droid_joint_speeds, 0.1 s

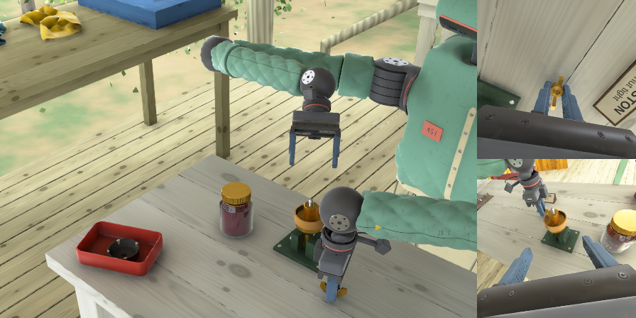R joints 98 59 -78 139 -115 59 52, 625 -95 167, 64 52 -56, 63 -78 0, 89. L joints 105 37 -100 98 101 -87 -6, 804 122 27, 0 0 -100, 92 40 0, 20. Torso joints 563. Camera 1557 631 902, -58 -61 -53, -72 69 0

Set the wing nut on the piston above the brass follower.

[0.01, 0.00, 0.00, 0.00, 0.01, 0.00, 0.00, 0.20, 0.27, -0.04, 0.04, -0.09, 0.24, -0.18, -0.05, 1.00, -0.005]
